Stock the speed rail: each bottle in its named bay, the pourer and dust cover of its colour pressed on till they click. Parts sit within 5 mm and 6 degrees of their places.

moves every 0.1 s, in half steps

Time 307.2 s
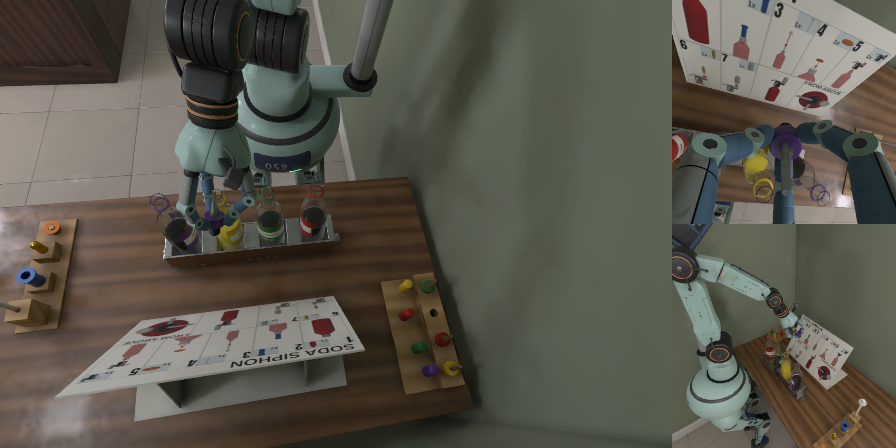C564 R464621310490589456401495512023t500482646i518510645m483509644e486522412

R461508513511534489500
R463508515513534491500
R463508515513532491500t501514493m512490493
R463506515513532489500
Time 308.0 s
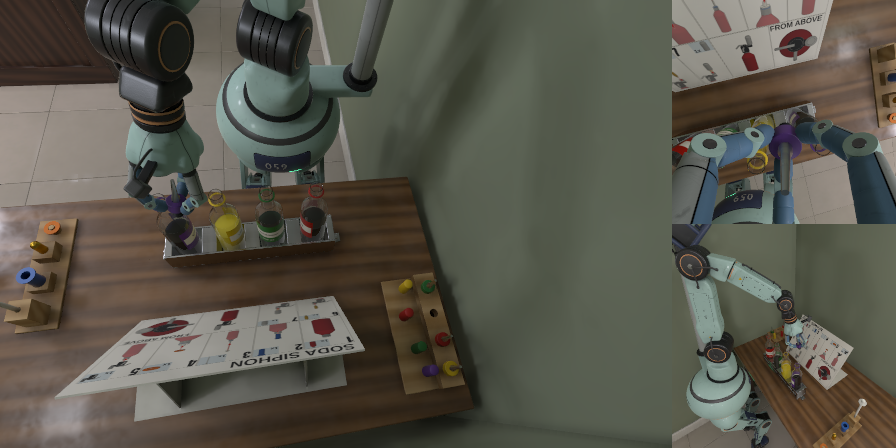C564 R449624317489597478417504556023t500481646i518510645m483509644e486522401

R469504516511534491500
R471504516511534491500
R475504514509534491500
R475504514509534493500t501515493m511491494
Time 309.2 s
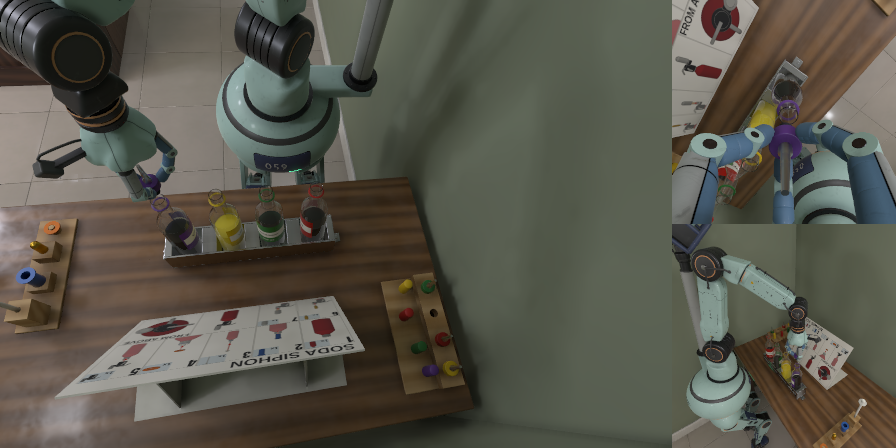C564 R436626326500600500477500597023t500482646i518510645m483509644e480524390

hold
R500500500
hold
hold
R496508500
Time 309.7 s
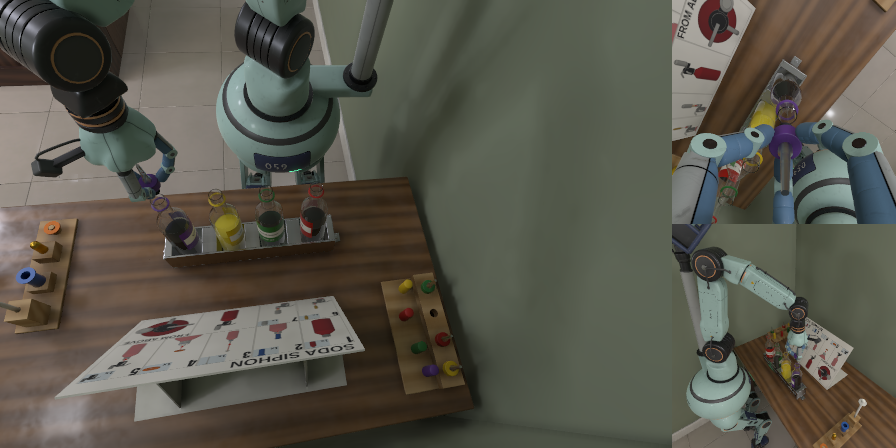C564 R435626326500600500479500598023t500482646i518510645m483509644e480524390

R492518501
R492526499
R496530498
R500528500
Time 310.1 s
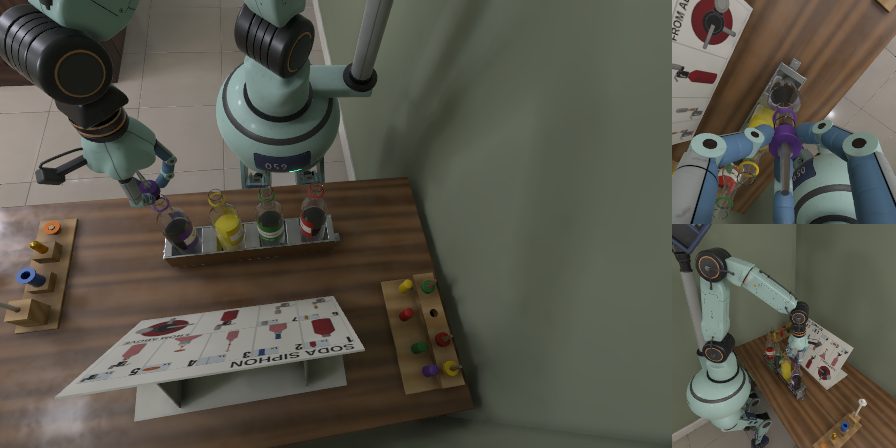C564 R434631326500600500479500598023t500482646i518510645m483509644e478524387

R502522502
R500512500
hold
R500500500
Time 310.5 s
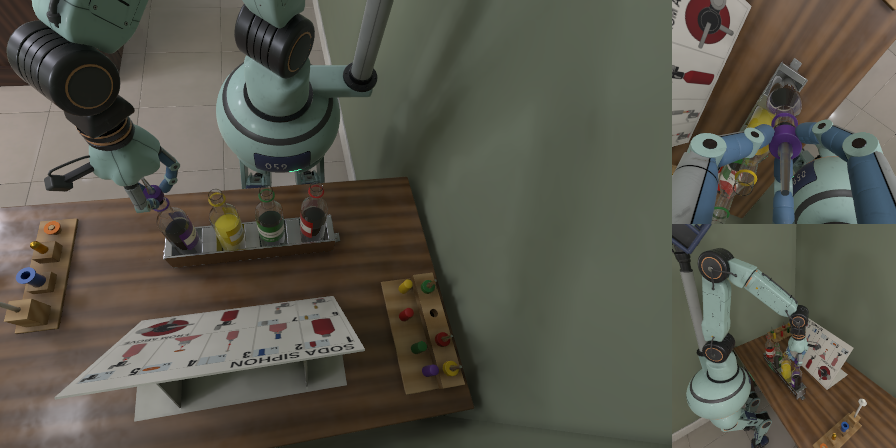C564 R434635326500600500479500598023t500482646i518510645m483509644e477525386

hold
R500502500t501520490i482484488m514489491
R500508500t501529482i470479477m526482481
R500514500t501532478i466477471m530480476
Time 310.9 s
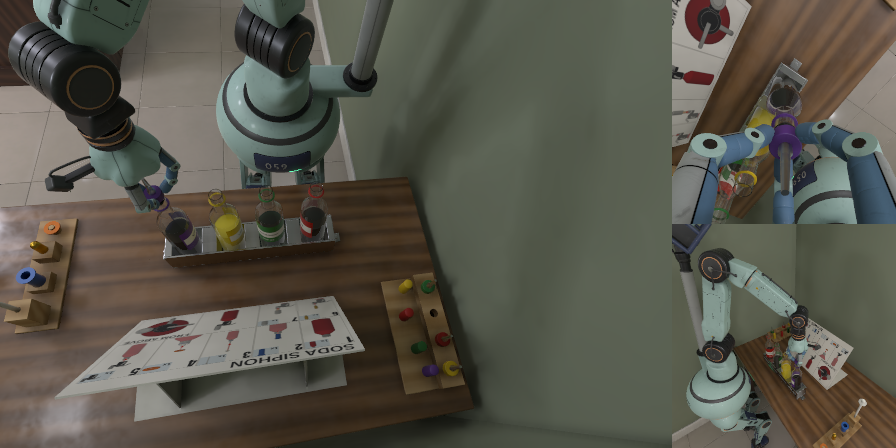C564 R434636326500600500479500598022t500482646i518509645m483509644e477525385

R500518500t501532478
R500522500t501532478
R500524500t501530481
R500532502t500530481i465480472m533482475
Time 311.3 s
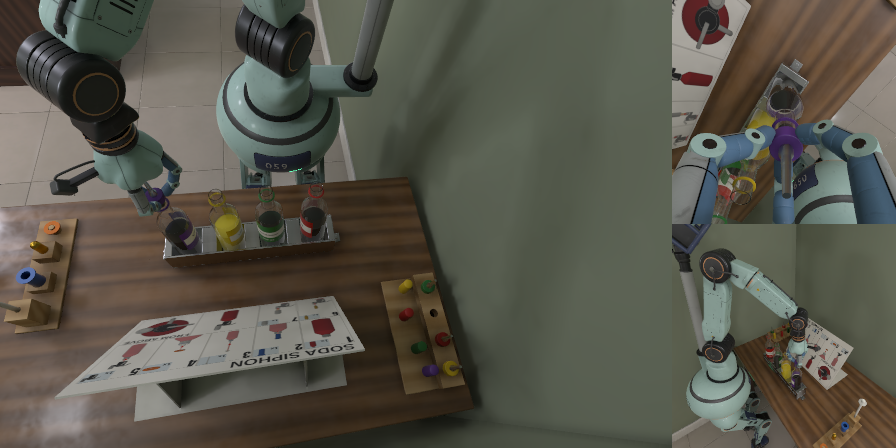C564 R434638326499600500479500598021t500483645i518510645m483509643e476525384

R500538502
R500540502
R498542502
R498540502
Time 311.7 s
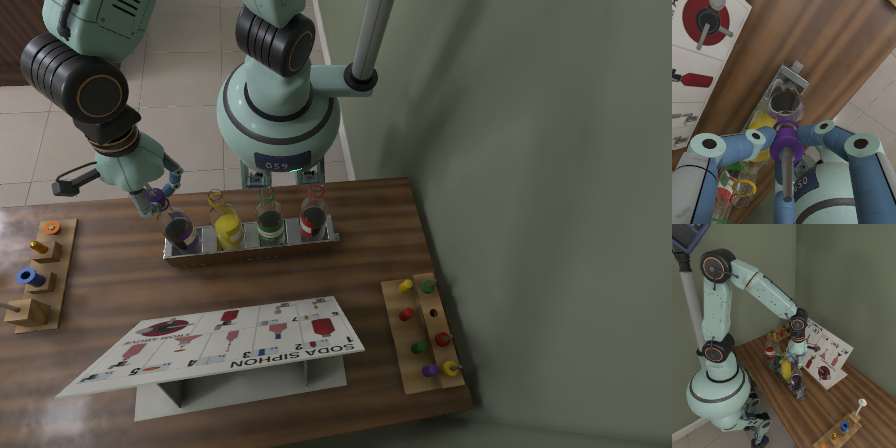C564 R434638326499600499479501598021t500484644i518511643m483510642e476525384

R498534502
R498526502
R498516502
R498504504
R498498502
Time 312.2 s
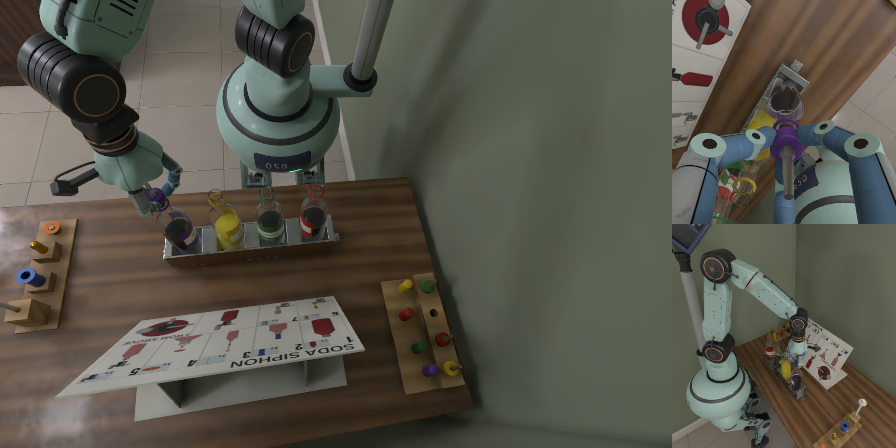C564 R434638326499600500479500598022t500484645i518511644m483510643e476525384

R500494502
hold
R500494500
hold
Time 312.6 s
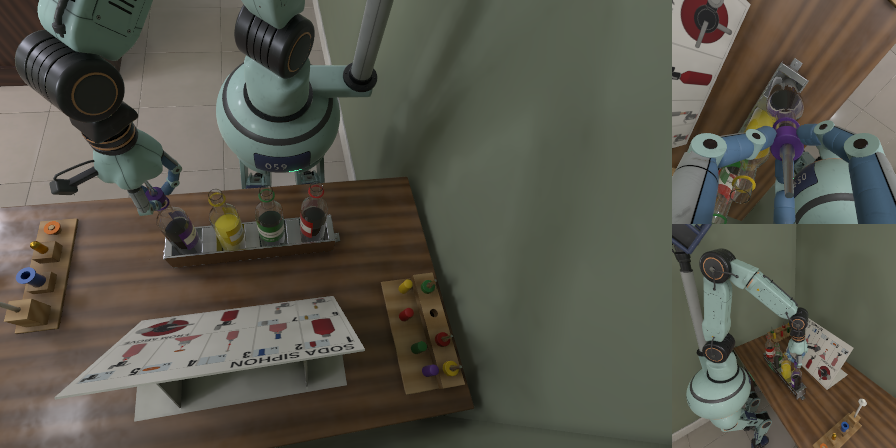C564 R434637327500600500479500598022t500484645i518511645m483510644e476525385

hold
R500498500t500523487i472483481m526485482
Rt500508496i489494495m510494495
R500488500t500499500i501500500m499500500
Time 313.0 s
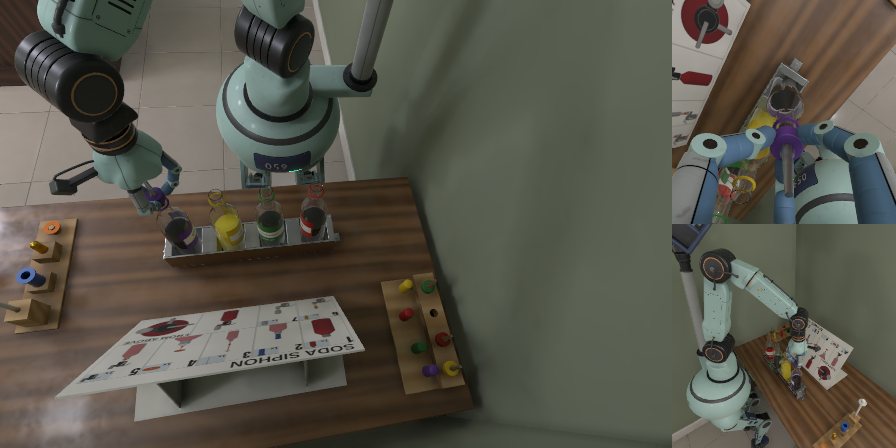C564 R434637326500600500479500598022t500483645i518511645m483510644e476525384

R500474500t500497500i502501500m498501500
R500452502t500496500i504502500m497502500
R500438502t500485500i510506500m489506501
R502432500498500500500t500487501i509505501m491505502
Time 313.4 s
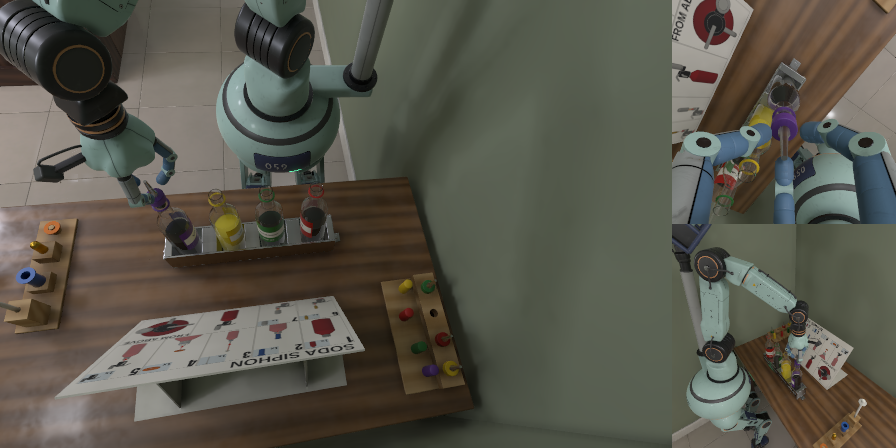C564 R434628326500600500479500598035t500476646i523514645m478513645e479524389

R506436498496498500500t500491501m493504502
R521452490492494501500t500496501
R540470479488492501500m498501501
R562492467484492501500
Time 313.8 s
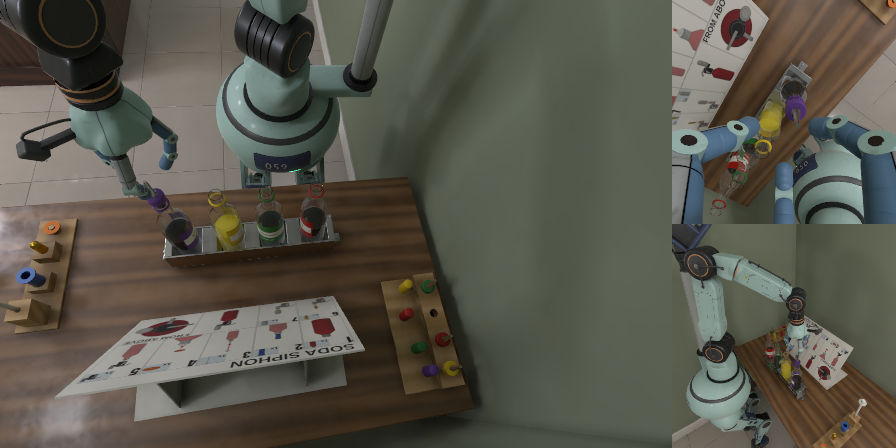C564 R439617324499600494476506597051t500466647i529517646m472516647e484523396

R577512460482490501500
R585524461482490499500
R591528461480490498500
R594530465478490498500
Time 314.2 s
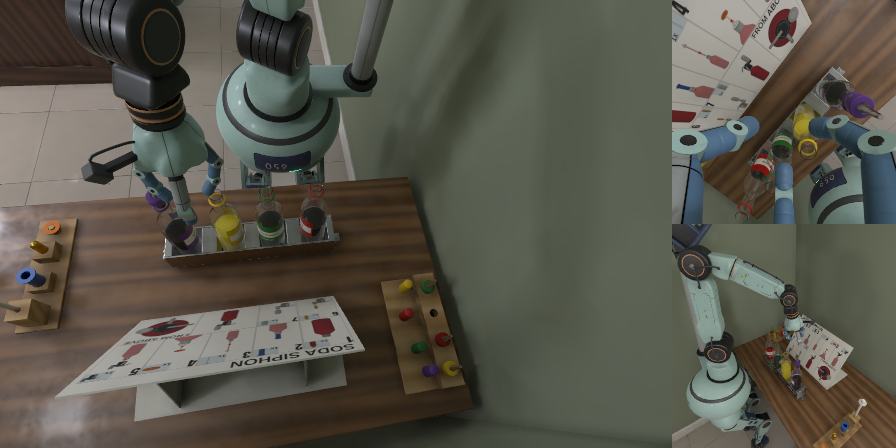C564 R457621315499598480468519593051t500466647i529517646m471517647e485522401

R594530469478490498500
R596528470480490496500
R596528474479490494500
R598530476481488493500
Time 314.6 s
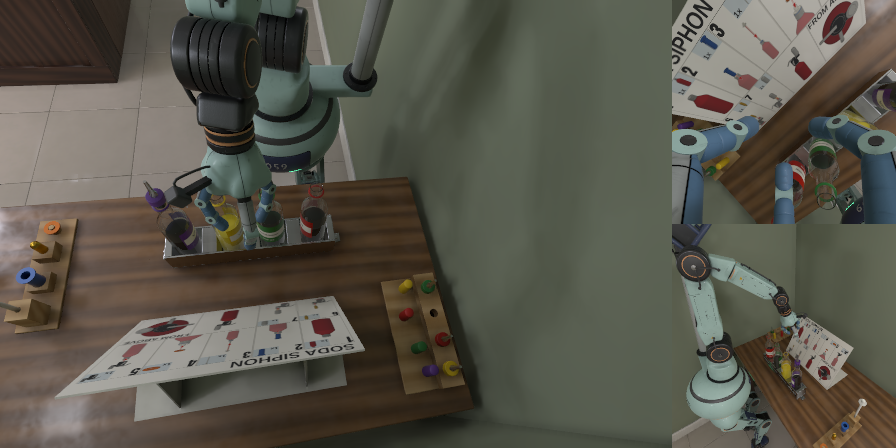C564 R476626308502594467463531587051t500466647i529517646m471517647e483522403

R597530478485488493500
R597532478489488493500
R596532476491488493500
R596534476495488492500
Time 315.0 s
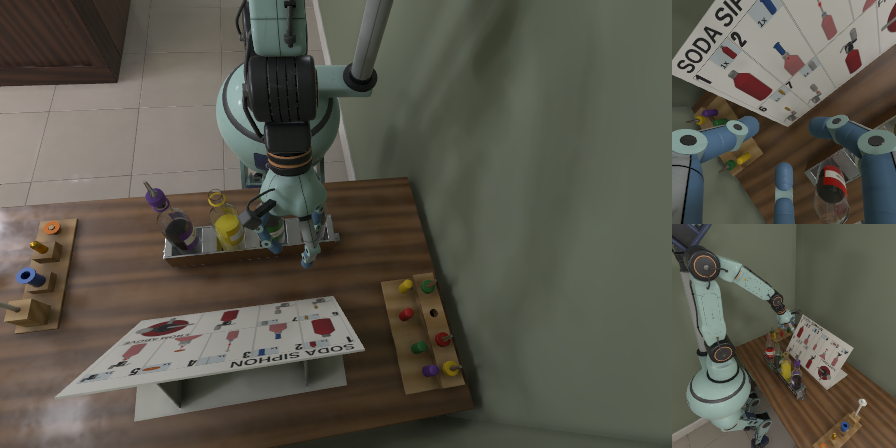C564 R499633302510590458456542579051t500466647i529517646m471517647e482523396

R596536474497486492500
R596538472502486494500
R596538468504486496500
R594538465506486498500
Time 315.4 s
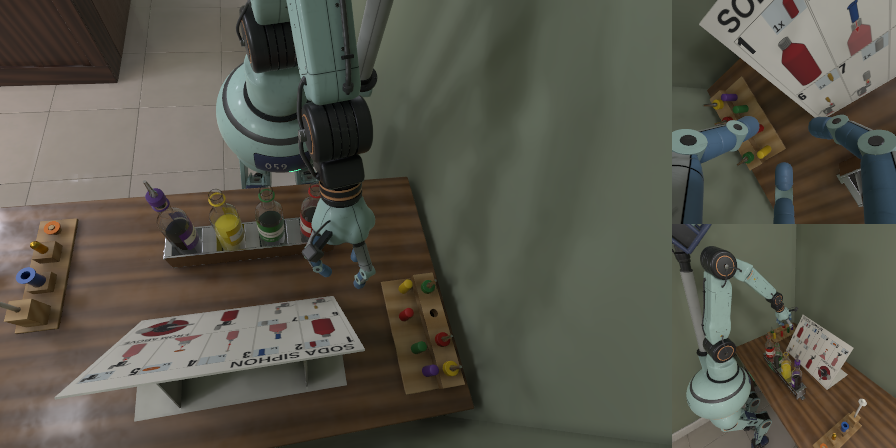C564 R520641296517590460450543575052t500466647i529517646m471517647e487526382

R589540461508488499500
R587542455510488501500
R584542449510486501500
R582544447512488503500
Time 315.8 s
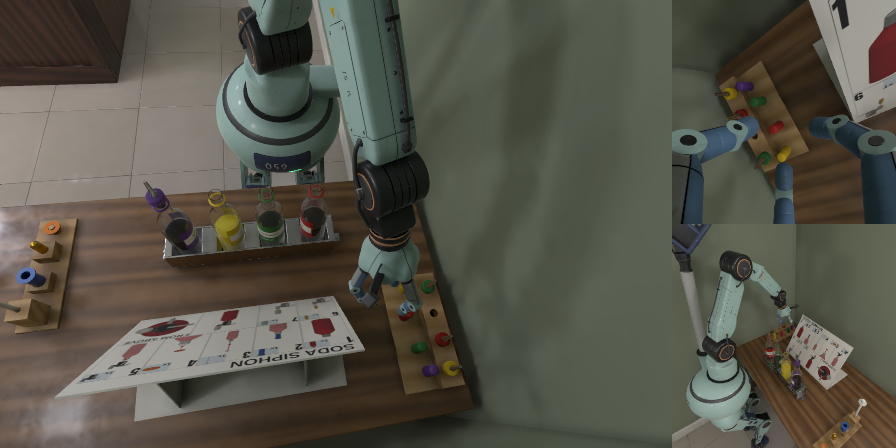C564 R540650287519593468442537573052t500466647i529517646m471517647e497534365

R578546444513488507500
R576546440513488509500
R569546438513490509500
R567550437515492511500
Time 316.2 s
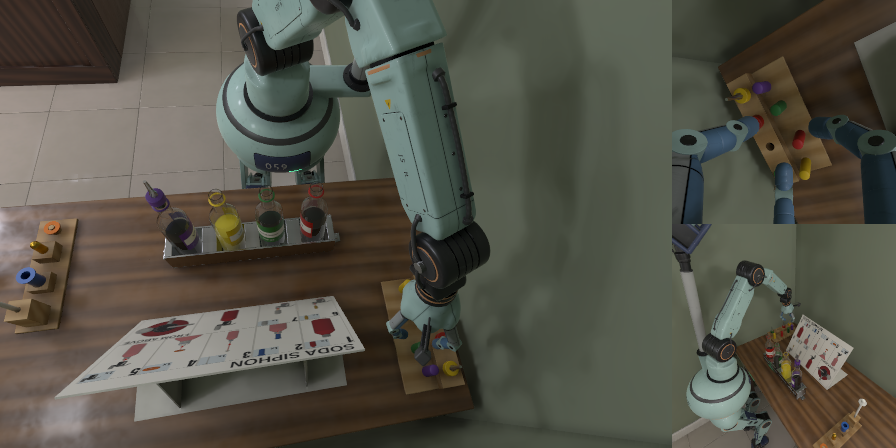C564 R556660274515597480434525571052t500466647i529517646m471517647e510549348

R563552437515492513500
R554548446513492511500
R543542457511494511500
R528530472507496509500
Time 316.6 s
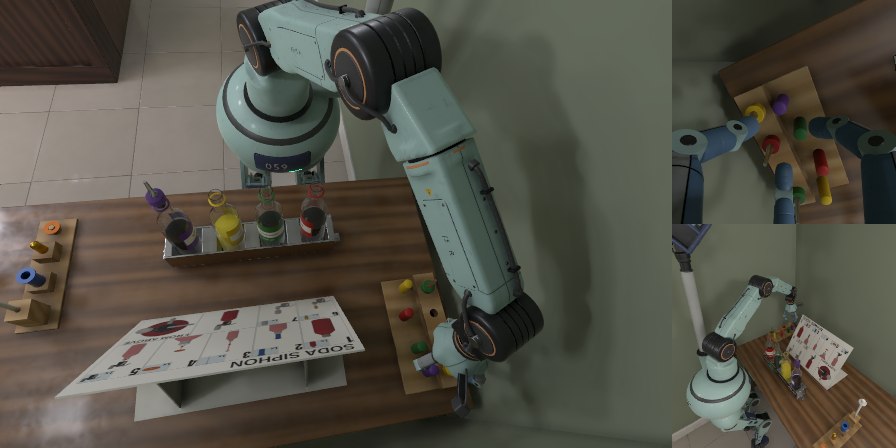C564 R567670264507599491429511569052t500466647i529517646m471517647e522572335

R515520483502498506500
R507508491
hold
hold
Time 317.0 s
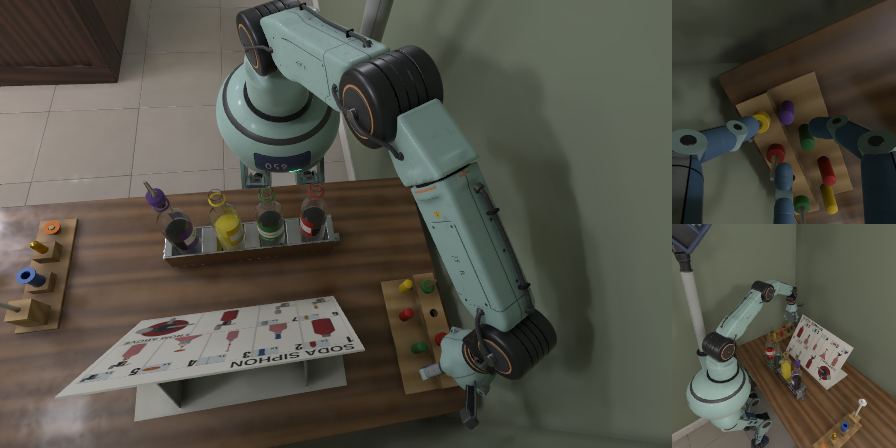C564 R570674261503600494428506569052t500466647i529517646m471517647e524579333

hold
R500510500t500505500i497498501m505497500
R500524500
R500542500t500505500i496497500m505497500
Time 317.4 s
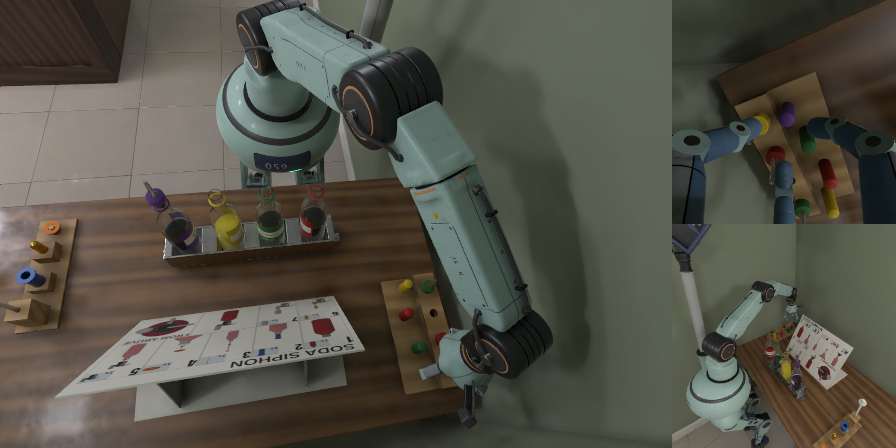C564 R570677261504600494428507569045t500469647i527516647m474515647e524580333

R500554500t500505500i495497500m505497500
R500556500t500505500i495497500m505497500
R500550500t500505500i495497500m505497500
R500536500t500505500i495497500m505497500
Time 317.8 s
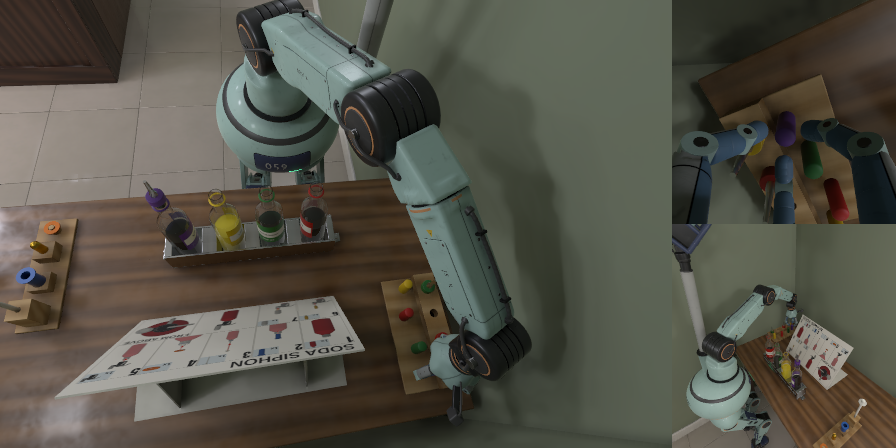C564 R570687261503600494428507569034t500475647i522513647m479512647e526586330

R500524500t500505500i495497500m505497500
R500514500t500505500i495497500m505497500
Rt500505500i495497500m505497500
Rt500505500i495497500m505497500
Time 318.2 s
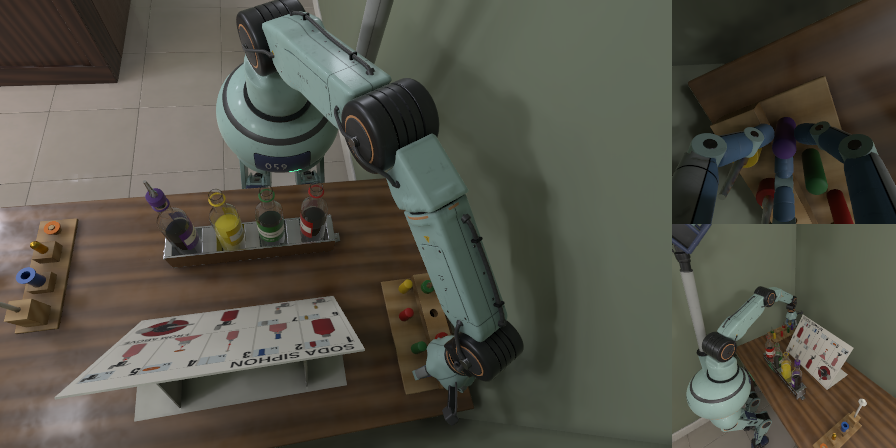C564 R570692261504600494428507569021t500481647i517510647m485509647e526588330

Rt500505500i495497500m506497500
Rt500503498i495497497m505497497
Rt500508495i489494493m511493492
R500498500t500513493i483490489m517490488
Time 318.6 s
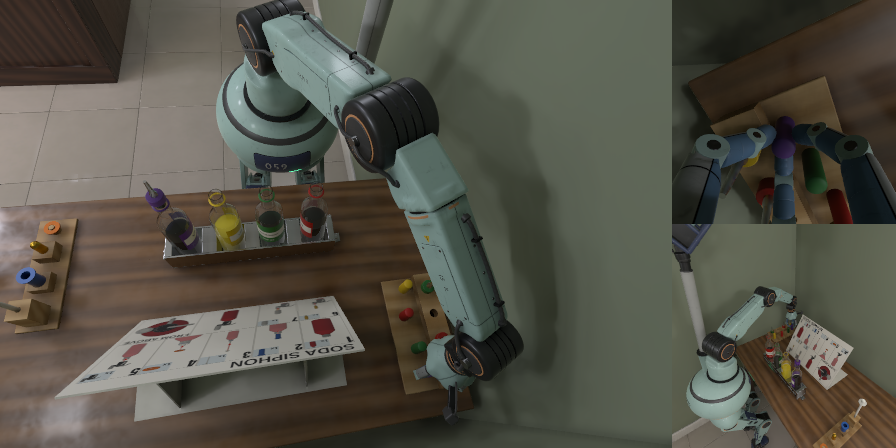C564 R570692261504600494428507569016t500483647i515508647m487507647e526588330

R500490500
R500478500
R496462502494498496500i484492491
R491448509487498491500
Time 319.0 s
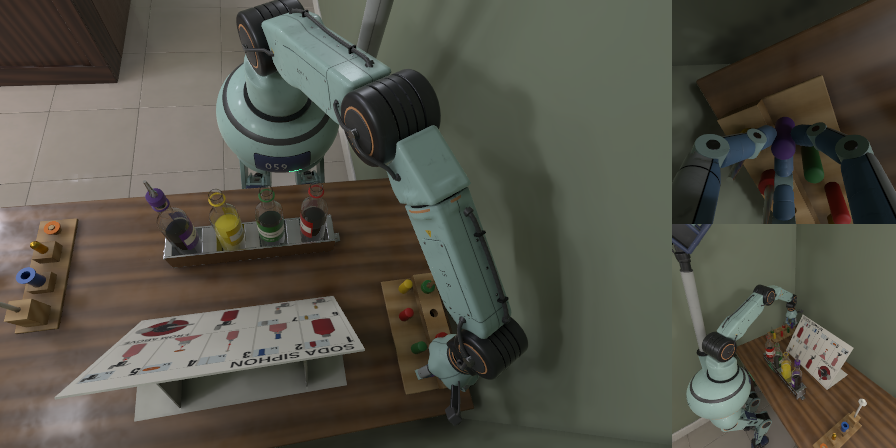C564 R570687261505600492427509568015t500484646i514508646m487507646e525583331

R478430522481498485500
R462420533475498484500
R451416542475500486500
R444420549477500488500
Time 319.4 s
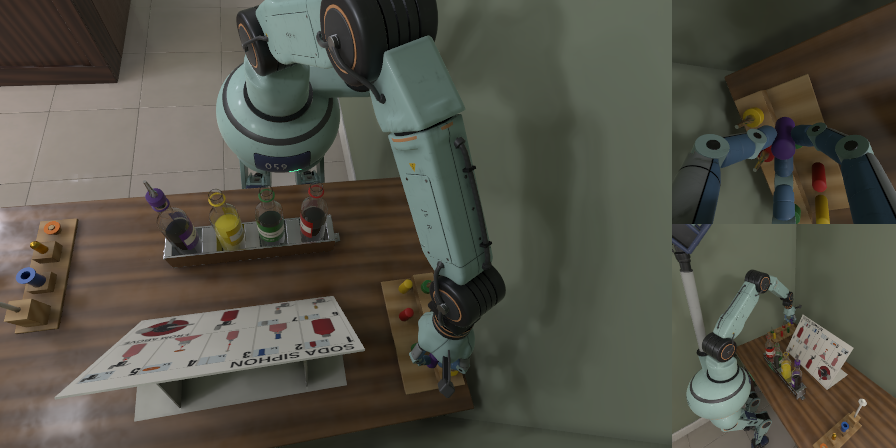C564 R563670267516595474429529564015t500484646i514508646m487507646e515558342

R442426551481500491500
R440428549485500493500
R435430545488500495500
R431432544490502497500
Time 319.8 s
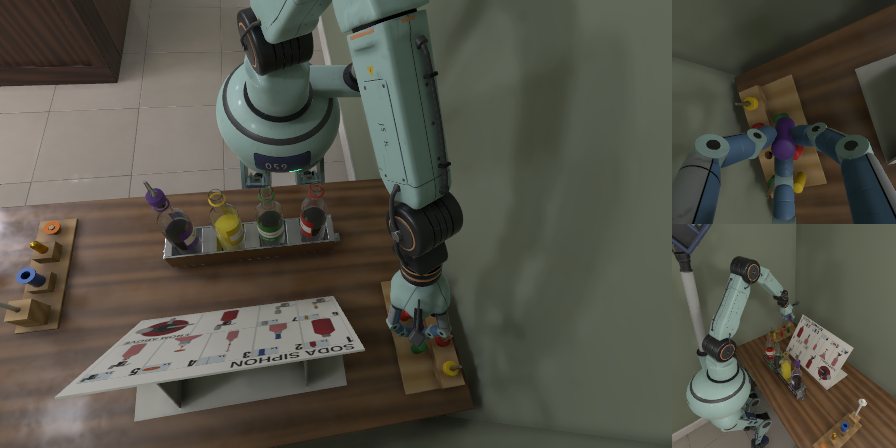C564 R549653277522590462431542559015t500484646i514508646m487507646e502539358

R429434540492502501500
R427436538492502503500
R423438536492502503500
R416442533492504505500
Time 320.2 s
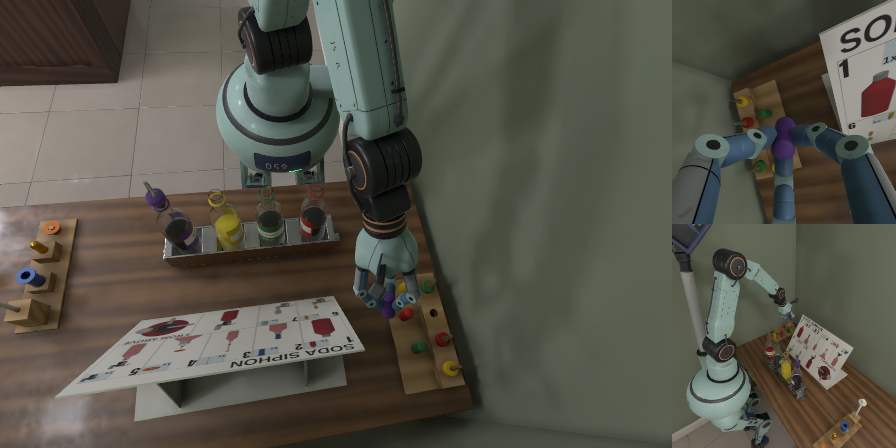C564 R533638286521587455432546557015t500484646i514508646m487507646e491528375

R412450529492504507500
R408458527492504507500
R404462524493506509500
R401466522495506508500
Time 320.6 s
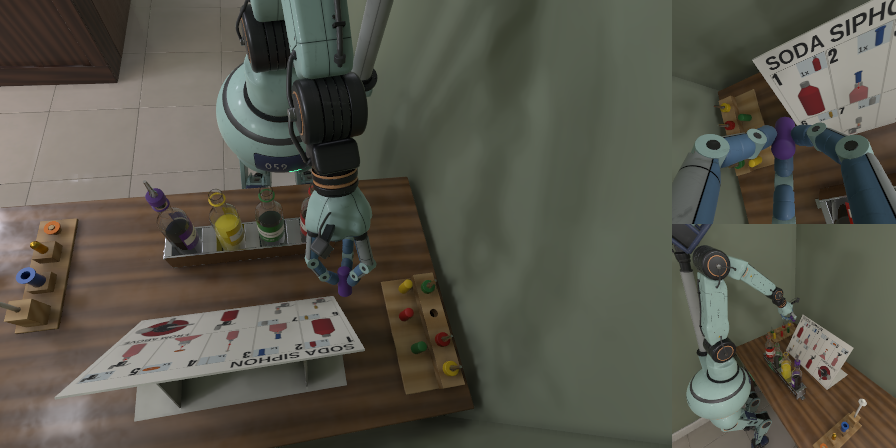C564 R512628292516584448432547556015t500484646i514508646m487507646e483523392

R401472520499504508500
R397476518503504510500
R397480518507504509500
R397482520513504509500
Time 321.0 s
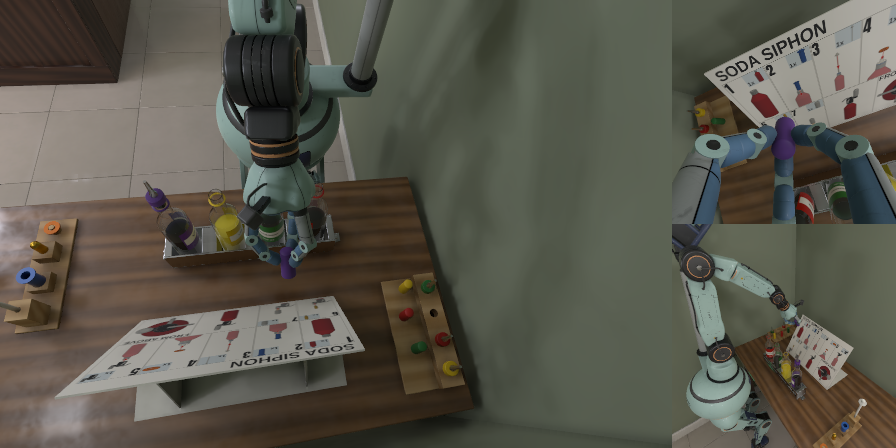C564 R490622297510585449431543558015t500484646i514508646m487507646e482522403

R397482522517502507500
R396484524521502506500
R398484530523502506500
R401482536524500504500
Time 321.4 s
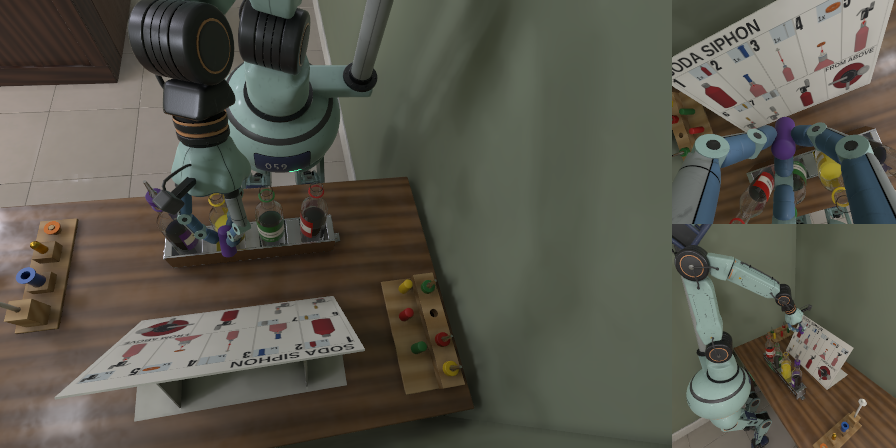C564 R468619303505592460430532564015t500484646i514508646m487507646e485522403

R405482544526498502500
R410480549526498502500
R412480555526498502500
R416482559526498502500
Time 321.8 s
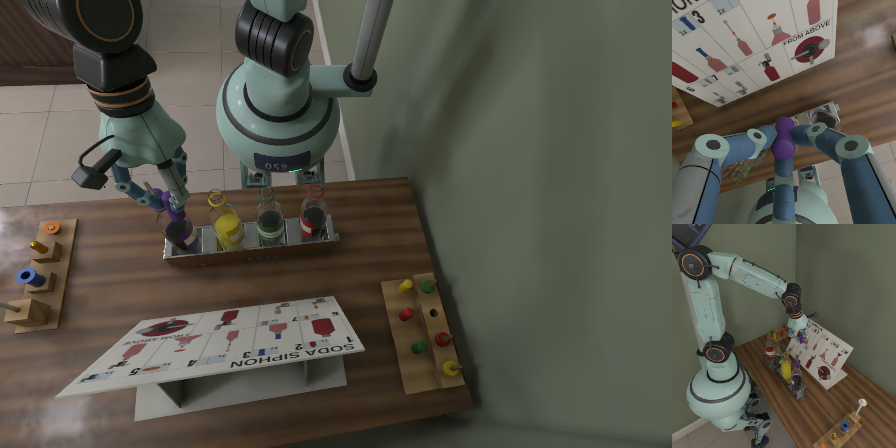C564 R448614315506597478429520567015t500484646i514508646m487507646e485522399

R428486554524498502500
R441490547520498502500
R460498533516498503500
R478500522512498503500
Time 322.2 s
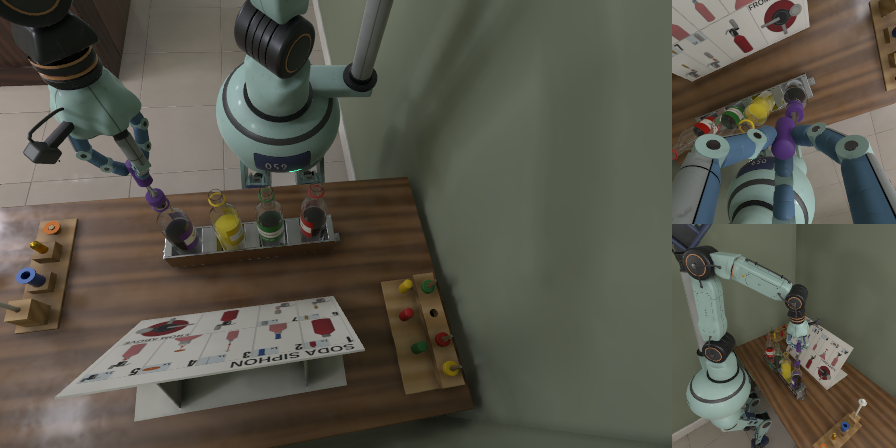C564 R435612325505600492428509568015t500484646i514508646m487507646e484523396

R491500511506500504500
R496500502
hold
hold
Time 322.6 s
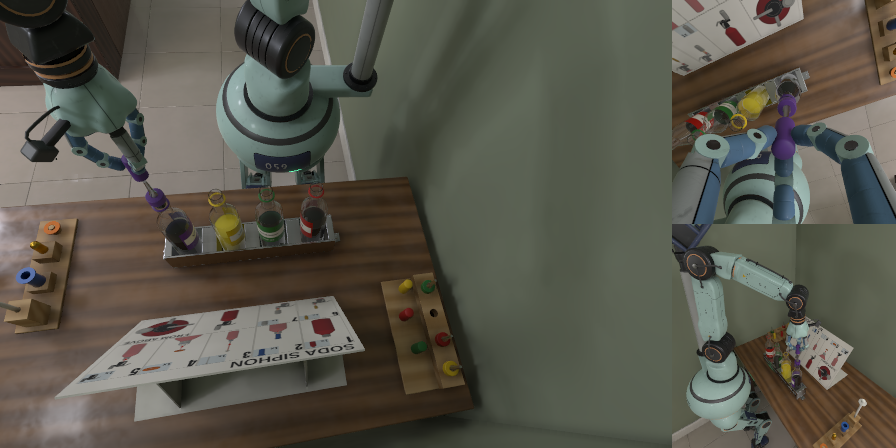C564 R434612327504600494427506568015t500484646i514508646m487507646e484523395

R500510500
R500520500i484492491m515490491
R500528500
R500530500
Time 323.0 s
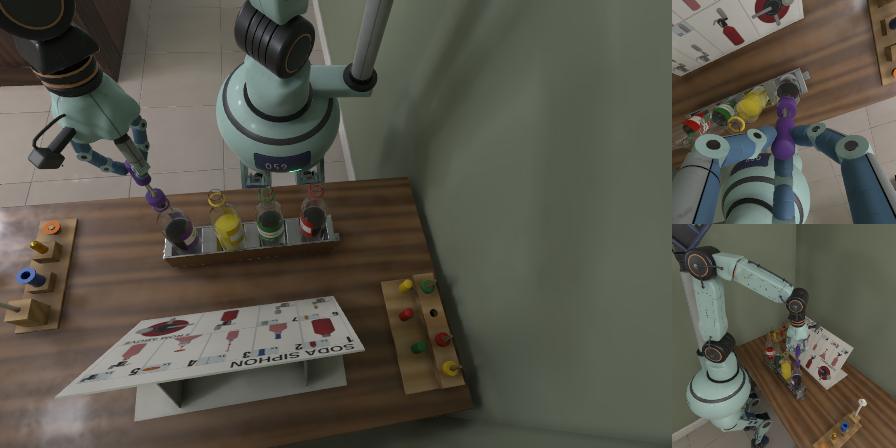C564 R434616327504600495427506569015t500484646i514508646m487507646e483523394

R500526500
R500522500
R500512500
hold
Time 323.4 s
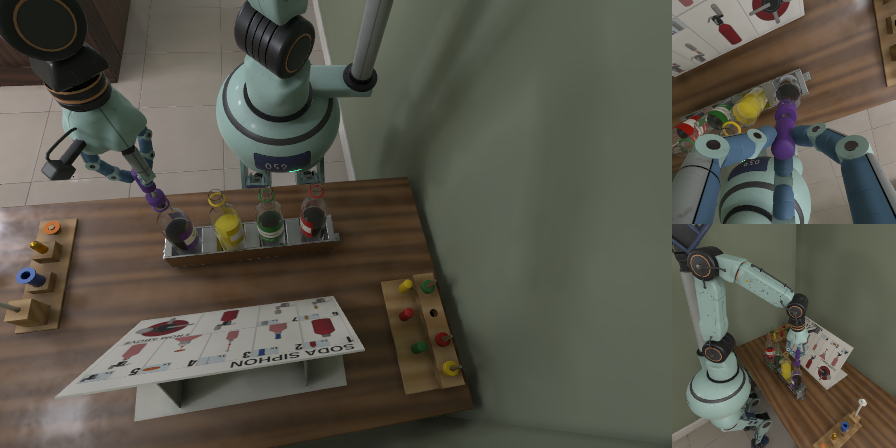C564 R434621327503600495427506569015t500484646i514508646m487507646e482523393

R500500500
hold
R500502500t500516491i480490488m520488487
R500508500t500525485i470484477m530483476
R500514500t500529481i465481471m535480469
R500524500
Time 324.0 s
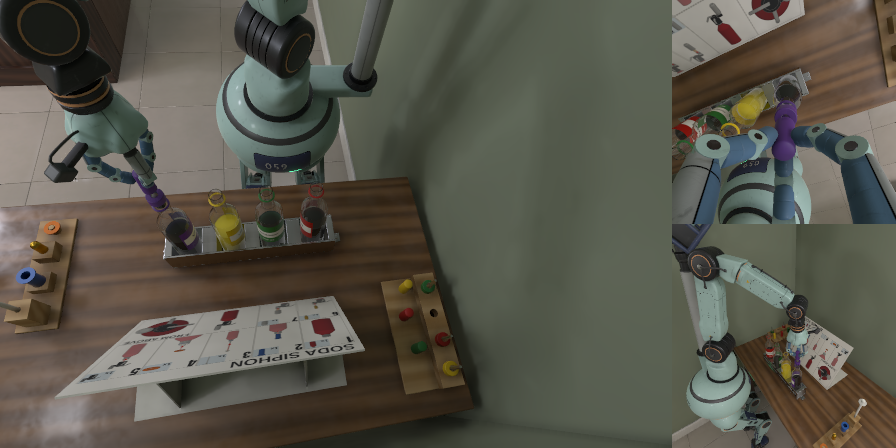C564 R434622327503600495427506568014t500485645i513508646m487507646e481523392

R500530500i466481471
R500528500m536479468
R500524500
R500524500
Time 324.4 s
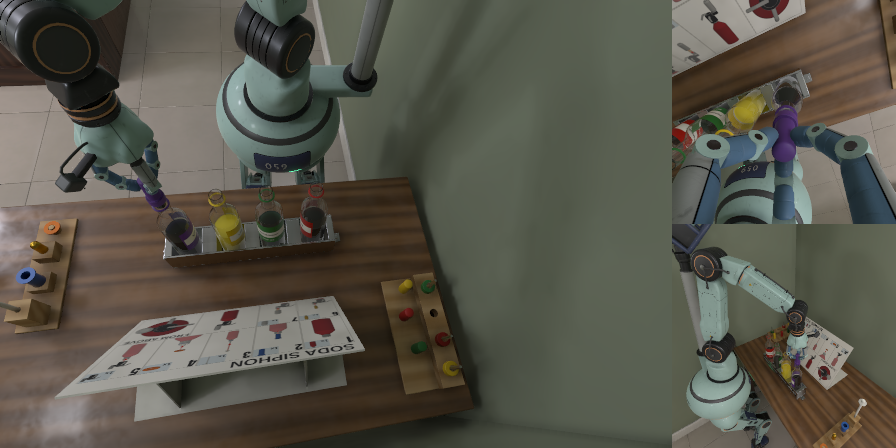C564 R434627327503600494427506568013t500486645i513507645m487507646e480523390

R500532500i466481471
R500536500
R500538502m535480470
R500538500
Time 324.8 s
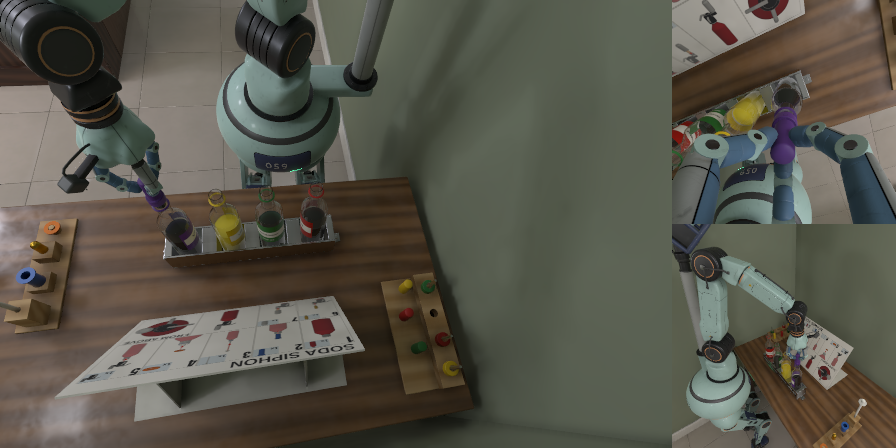C564 R434628327503600494427506568013t500485645i513506644m487506644e480524390

hold
R500530500
R500524500
R502514500
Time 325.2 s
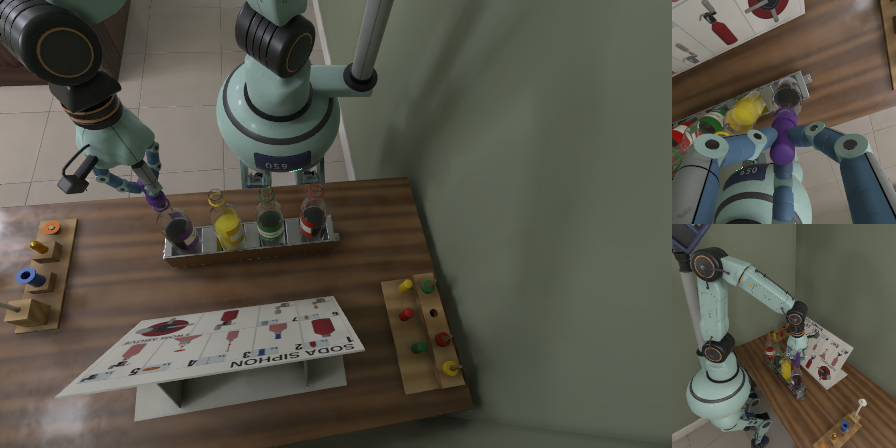C564 R434628327503600494427506568013t500485645i513505644m487506644e479524390

R502504502
R500498502
R500496500
R500496500
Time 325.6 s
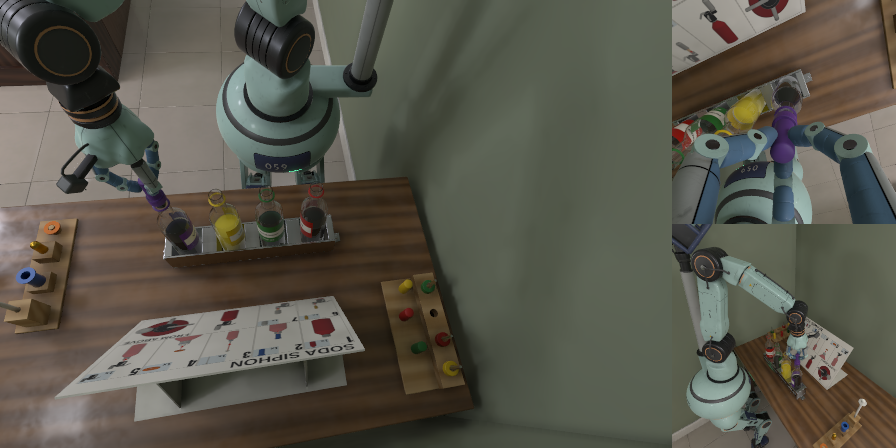C564 R434628327504600495427506569013t500485645i513505644m487507645e480524390

R500496500
hold
hold
R500498500t500515492i481490488m520489488
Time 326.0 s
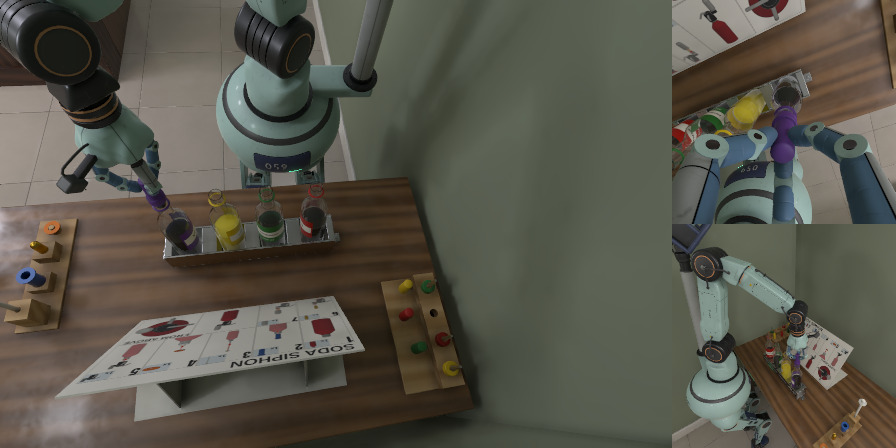C564 R434628327503600495427506569013t500485645i513505645m487507645e480524390

Rt500499500i499500500m501500500
R500488500t500498500i502501500m498501500
R500476500t500497500i503502500m497502500
R500462502t500490500i509506500m491505500
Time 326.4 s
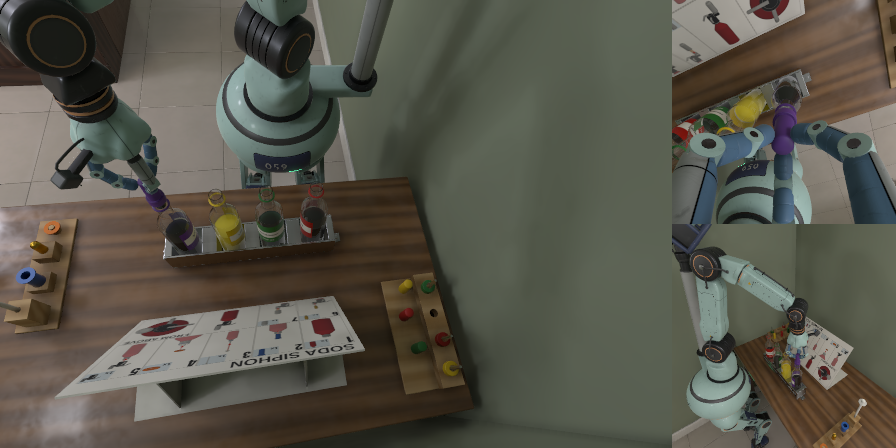C564 R434625327503600495427506569019t500481646i516506645m485508646e480523391

R500454502498498500500t500478500i518512501m483510501
R502464498496490502500t500483500i515511501
R505474492496482504500t500491500
R513478481492474507500m496503500
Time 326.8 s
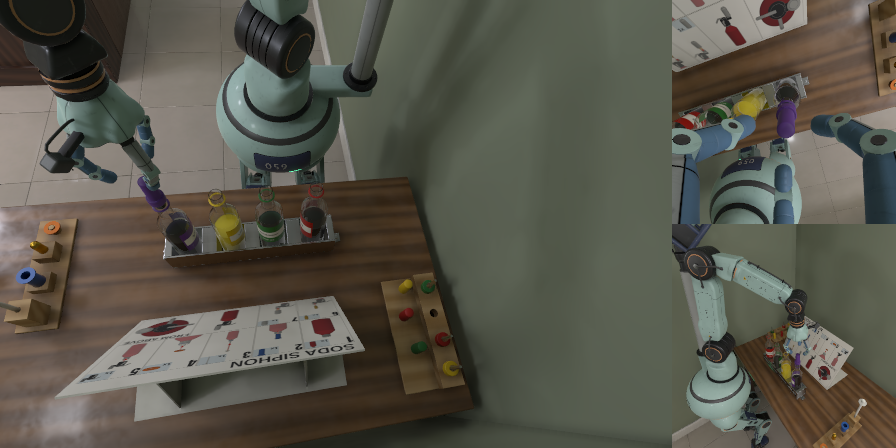C564 R434617326502600492423506563057t500462646i532518646m469517647e483523395

R518482473489470509500
R525488464487468511500
R533494455485468511500
R536500451483470511500
